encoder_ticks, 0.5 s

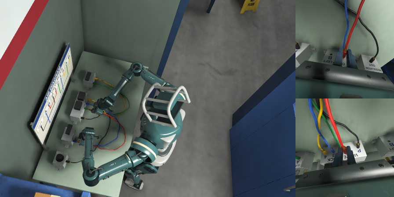R joints 91 13 -108 96 -121 63 -103, 510 36 95, 47 16 -87, -31 95 0, 13. L joints 95 60 -110 117 71 -72 78, 444 270 90, 23 7 -97, -29 96 0, 13. Torso joints 470. Base. Camera 3 748 1910, 10 -48 -87, -87 -46 15
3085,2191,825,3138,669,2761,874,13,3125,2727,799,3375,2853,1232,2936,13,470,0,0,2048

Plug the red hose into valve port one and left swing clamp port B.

3082,2217,820,3133,669,2749,861,0,3122,2714,802,3369,2854,1231,2943,0,470,0,0,2048
